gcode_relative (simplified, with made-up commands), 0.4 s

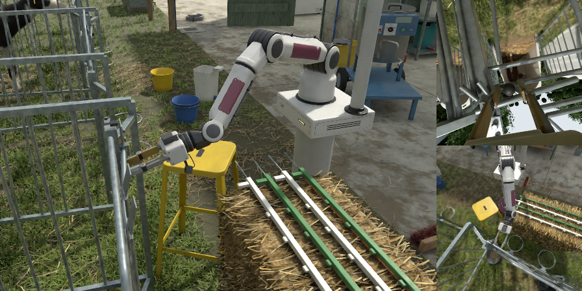R 842 311 877, 96 2 -28, -2 100 0, 46. Camera 911 1394 1533, -27 -83 -48, -95 31 0

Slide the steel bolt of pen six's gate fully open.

G91 G1 X-0.1 Y-0.3 Z0.1 A0.0 B0.0 C0.0 S6.3
